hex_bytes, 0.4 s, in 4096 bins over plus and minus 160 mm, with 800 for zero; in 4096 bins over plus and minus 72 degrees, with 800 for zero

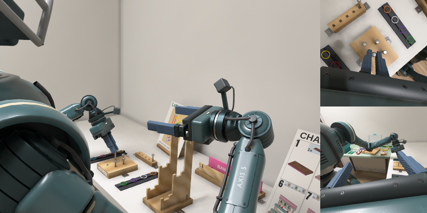R 24 189 631, -82 7 56, 56 -9 83, 110. L -169 447 1023, 49 87 -10, -21 0 -98, 10. Base. Camera 530, 1 25 97, 100 -3 0

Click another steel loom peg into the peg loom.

8008008008008008000007E17FE843800800800FED800800800
